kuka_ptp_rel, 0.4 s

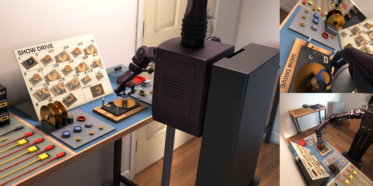R joints 55 58 -66 65 113 -61 -68, 514 -330 63, -4 2 -100, 50 86 0, 17, tips 14 18 91, 15 58 92, 5 37 57, -8 35 51, -18 34 46. Torso joints 742. Base. Camera -380 842 754, 52 -75 -41, -81 -59 6

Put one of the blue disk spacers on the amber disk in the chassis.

PTP_REL {A1 -0.32, A2 -0.03, A3 0.09, A4 -0.16, A5 0.10, A6 0.14, A7 -0.32}
GRIP(14.0)
